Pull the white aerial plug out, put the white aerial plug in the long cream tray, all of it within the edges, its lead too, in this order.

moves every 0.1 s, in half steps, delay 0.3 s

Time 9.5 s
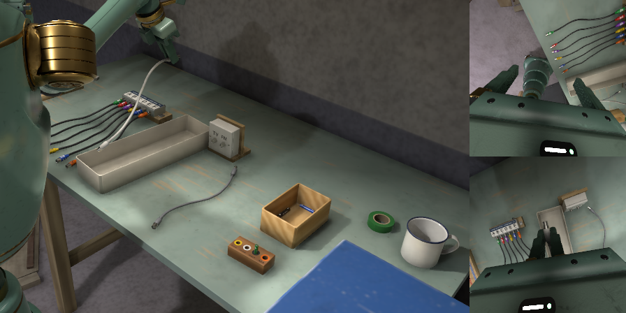C532 R468628563533590529566500425012e402624517 L363620554500600500599500516110e306573511

R513570511
R517584514
R518592515
R518594515
R518596515
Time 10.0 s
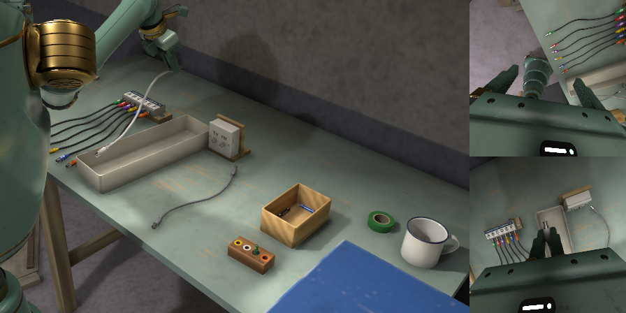C532 R470641565533590528566499425012e409637510 L363620554500600500599500516110e306573511

R517594514502500499500
R514592513
R512586509
R508580507
R507576505
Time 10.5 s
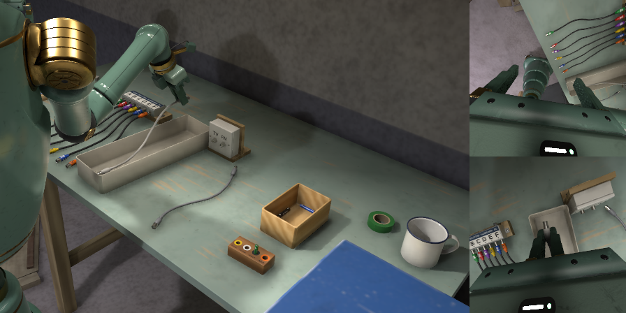C532 R474666570533590528566499425012e418649500 L364620554500600500599500516110e306573511

R505570504
R504554503
R501540502
R500530500
R499526498
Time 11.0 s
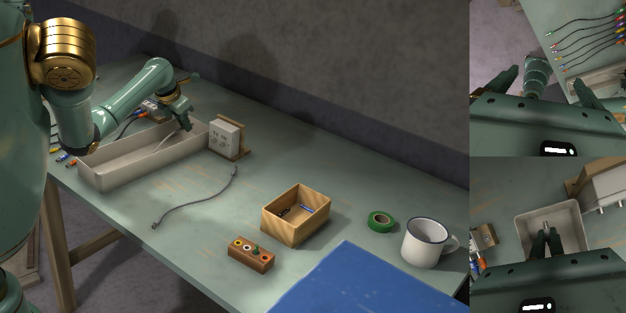C532 R477687571533590528566500425012e420652495 L364620554500600500599500516110e306573511

R499514498
hold
hold
hold
hold
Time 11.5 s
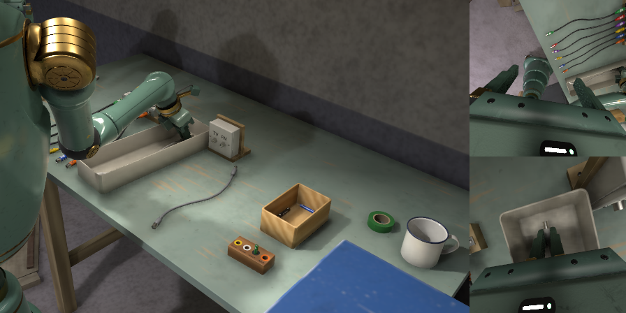C532 R477694572533590529566500425012e420653494 L363620554500600500599500516110e306573511

R500498500500500500519
hold
hold
hold
hold
R495488496
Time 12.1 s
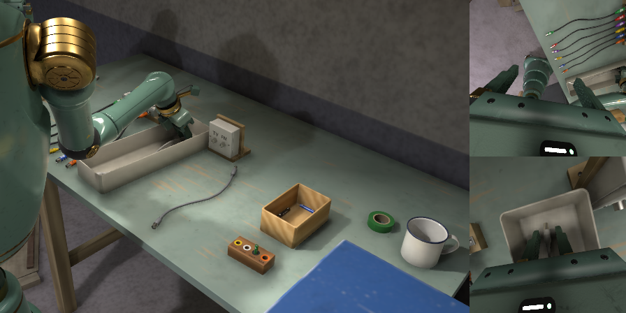C532 R477694572533590529566500425031e420653494 L363620554500600500599500516110e306573511

R491472491e494502494
R484450484
R477428476
R470412471
R467408470
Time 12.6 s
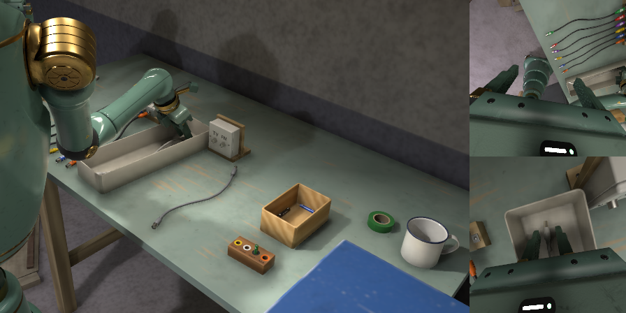C532 R475688570533590529566500425031e419653493 L364620554500600499599500516110e306573511

R470410471e482490508
R473414472e498494508
R479434479e508498507
R486458487e513500507
R493480492e511502503
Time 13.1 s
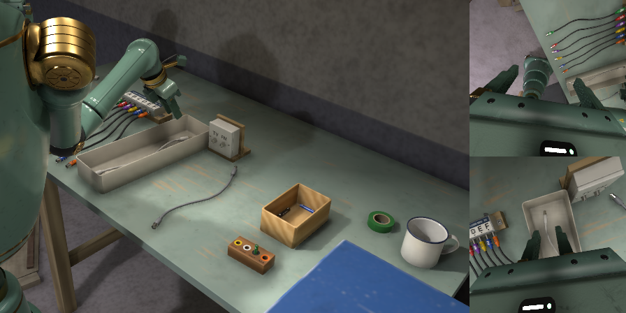C532 R467664562533590529566500425031e412651494 L363620554500600499599500516110e306573511

hold
R500498500
hold
hold
hold
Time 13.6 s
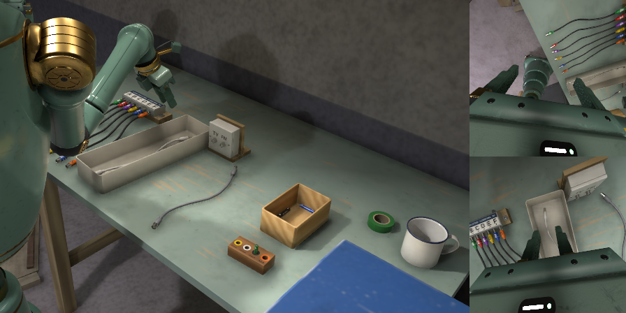C532 R465659560533590529566500425031e414651495 L363620554500600499599500516110e306573511

hold
hold
hold
hold
hold
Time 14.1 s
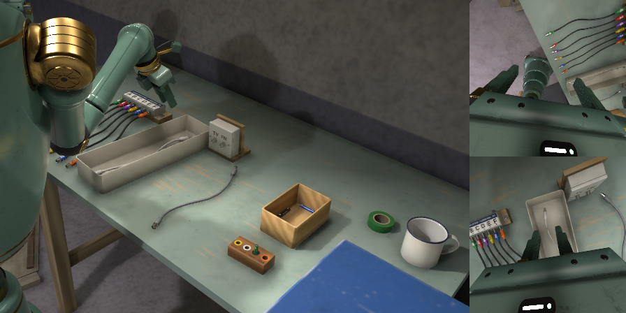C532 R465659560533590529566500425031e414651495 L363620554500600500599500516110e306573511

hold
hold
hold
hold
hold
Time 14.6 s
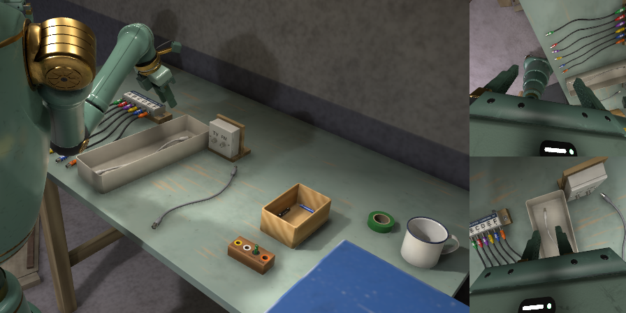C532 R465659560533590529566500425031e414651495 L363620554500600500599500516110e306573511

done
